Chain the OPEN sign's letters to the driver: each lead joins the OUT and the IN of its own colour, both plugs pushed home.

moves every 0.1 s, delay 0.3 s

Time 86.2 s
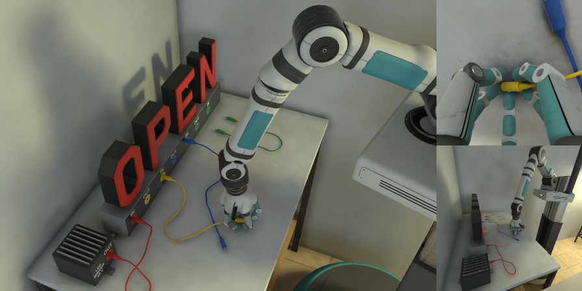C544 R515775454517598502458505591026t500479647i520493647m512517647r488517647l480494647e550620455

R498496499503500478500
R499497500503500478500
R499497500503500481500
R501498500502500488500
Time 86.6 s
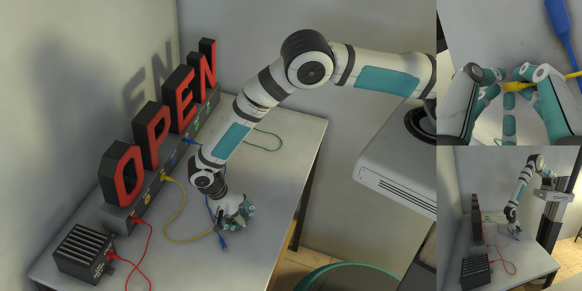C544 R514773454548587506462515591026t500479647i520493647m512517647r488517647l480494647e545633453

hold
hold
hold
R501499500
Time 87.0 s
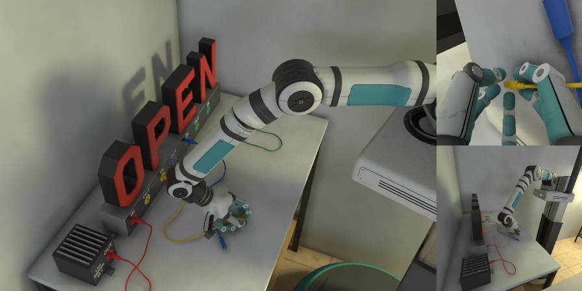C544 R514772454567574509466520592026t500479647i520493647m512517647r488517647l480494647e542651452

hold
hold
hold
Rt500502500i498501500m499498500r501499500l502501500
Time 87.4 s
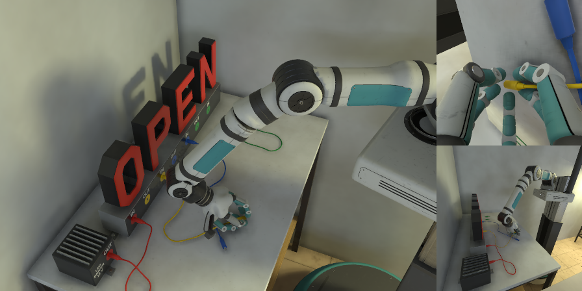C544 R514772454567574509466520592026t500479647i520493647m512517647r488517647l480494647e542651452

Rt500504499i495502498m497496498r503496498l505502498
Rt500508496i489504494m493491494r507491494l511503494
R501498500t500512493i482506490m489485490r511485490l517505490
Rt500516490i477508484m486480484r514481485l522507484
